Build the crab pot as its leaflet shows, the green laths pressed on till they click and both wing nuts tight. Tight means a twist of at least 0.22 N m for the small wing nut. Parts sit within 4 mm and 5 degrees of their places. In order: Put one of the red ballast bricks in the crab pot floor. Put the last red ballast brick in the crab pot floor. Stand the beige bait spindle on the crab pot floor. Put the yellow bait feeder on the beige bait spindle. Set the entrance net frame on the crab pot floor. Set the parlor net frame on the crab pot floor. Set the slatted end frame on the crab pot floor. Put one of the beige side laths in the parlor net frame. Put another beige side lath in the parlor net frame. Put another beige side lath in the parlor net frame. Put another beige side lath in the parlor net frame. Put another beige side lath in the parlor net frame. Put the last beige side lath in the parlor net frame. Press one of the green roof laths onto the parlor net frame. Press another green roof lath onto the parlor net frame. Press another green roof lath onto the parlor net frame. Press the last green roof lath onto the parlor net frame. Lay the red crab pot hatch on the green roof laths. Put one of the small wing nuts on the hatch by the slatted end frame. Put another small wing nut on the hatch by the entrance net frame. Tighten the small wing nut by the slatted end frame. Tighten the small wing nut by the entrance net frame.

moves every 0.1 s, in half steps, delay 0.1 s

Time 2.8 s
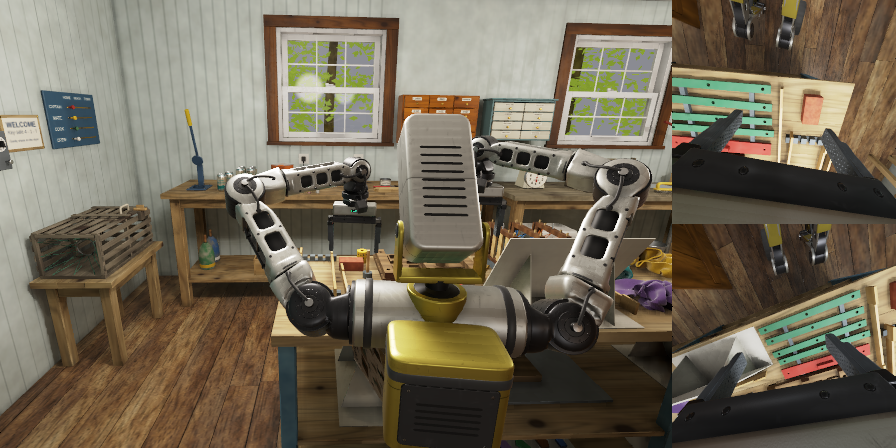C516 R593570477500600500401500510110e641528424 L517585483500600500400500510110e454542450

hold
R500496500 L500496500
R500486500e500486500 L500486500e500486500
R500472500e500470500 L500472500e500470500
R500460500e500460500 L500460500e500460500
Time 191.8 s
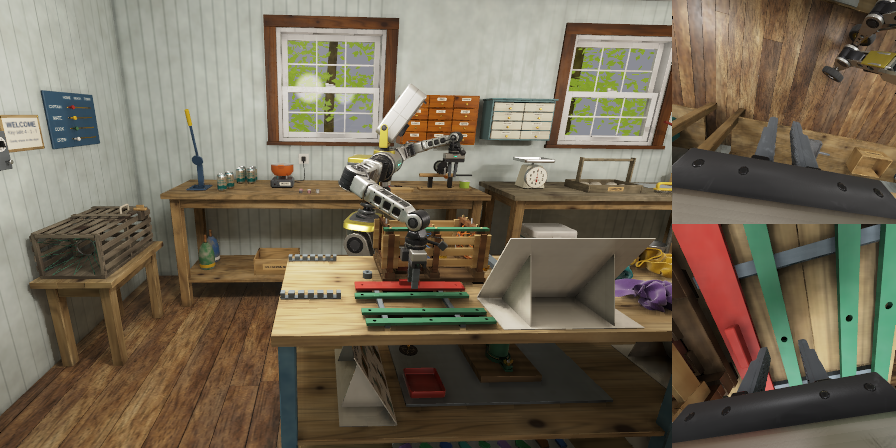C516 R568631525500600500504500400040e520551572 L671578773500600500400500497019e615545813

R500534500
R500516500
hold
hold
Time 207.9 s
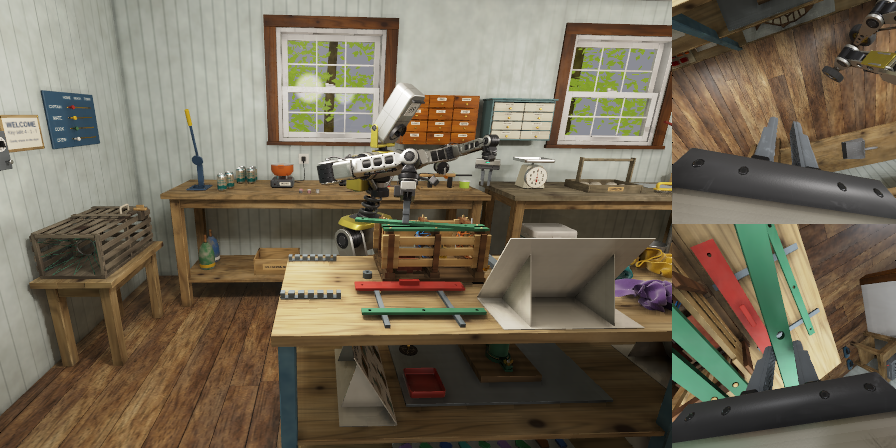C516 R562581539492593464482463409026e499546579 L692578706500600500411500546019e663545768

R539486606500490500500
R544494618500488500500e529484494
R544500624501488501500e537464495
R544504624503488500500e548454498
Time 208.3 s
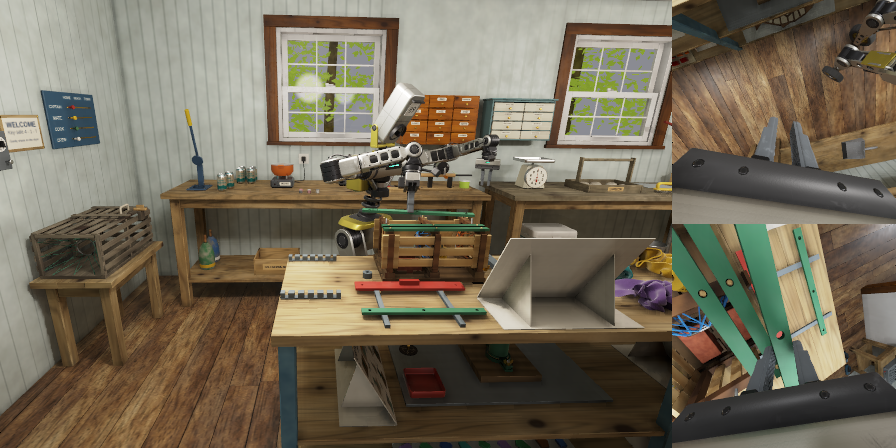C516 R572578565496592462490462408026e505541578 L692578706500600500411500546019e663545768

R544510624503488500500e559452500
R544516624501488501500e574452502
R543522617500488500500e582454507
R538528607501490499500e585470510
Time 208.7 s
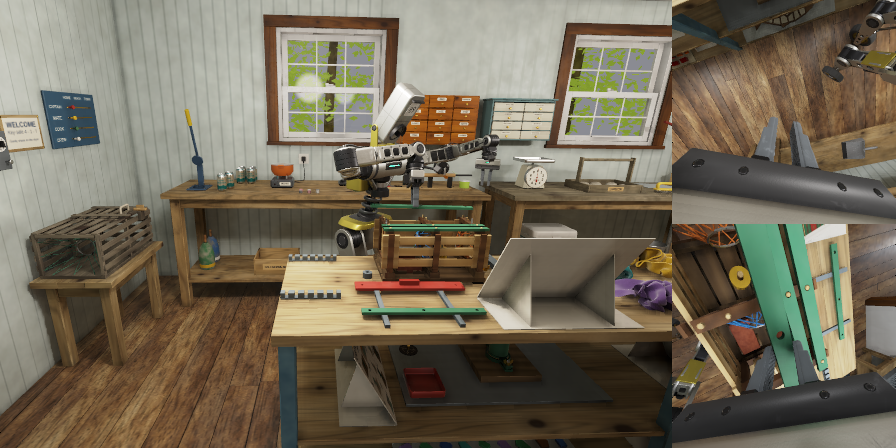C516 R580579588499593462498462407026e516533578 L692578706500600500411500546019e663545768

R527534581503492500500e571492508
R518538549e550506505
R510534522
R503526508
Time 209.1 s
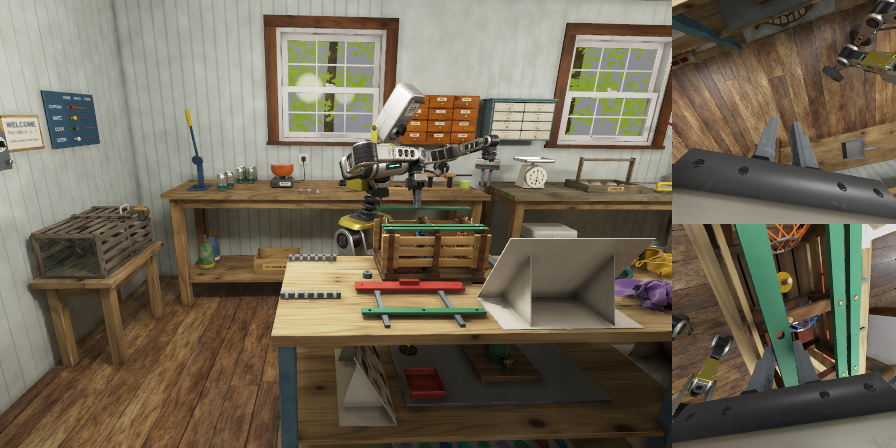C516 R586586606501593462503462407026e531530580 L693579706500600500411500546019e663545768

R500514503
R500504500500498500500
hold
hold
